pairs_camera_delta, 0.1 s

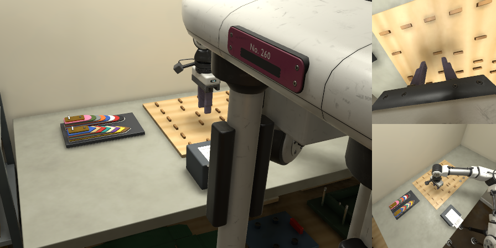R 59 -55 1305, -1 89 45, -37 -42 83, 38. Base. Camera 620, 1 -89 -45

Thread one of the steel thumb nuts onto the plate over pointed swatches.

position x=+57 y=-1 z=+2 rotation rx=-0.2 ry=+0.1 rz=-0.2
